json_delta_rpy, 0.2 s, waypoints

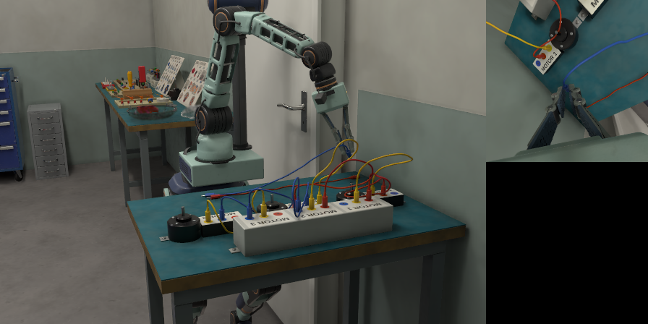R 500 275 967, 18 27 -95, -46 -83 -33, 11. Base. Camera 1827 -480 1333, -92 30 -26, 32 95 -2

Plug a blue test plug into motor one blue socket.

{"arm": {"position": {"x": 23.1, "y": 15.8, "z": -1.1}, "rotation": {"roll": -5.1, "pitch": -6.2, "yaw": 5.5}, "grip": 0.00}, "base": {"forward": 0.0, "left": -0.2, "turn_left": 0.0}}
